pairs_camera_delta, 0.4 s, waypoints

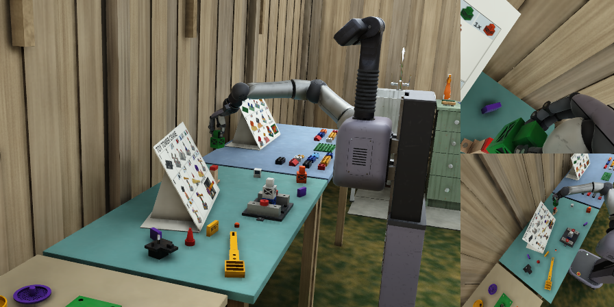R -51 -75 2080, -4 97 25, -79 -18 59, 18, tips 13 22 104, 20 53 105, 6 53 105, -8 36 46. Base. Camera 651, 4 -97 -25

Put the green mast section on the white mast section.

position x=+1 y=-1 z=-1 rotation rx=+0.0 ry=+0.0 rz=+0.1 grip=-15 thumb thumb_x=+2 thumb_y=+22 thumb_z=-8 index index_x=-2 index_y=-10 index_z=-3 middle middle_x=-1 middle_y=-12 middle_z=-5 ring ring_x=+0 ring_y=+0 ring_z=+0 | base forward=-85 left=+75 turn_left=-0.2
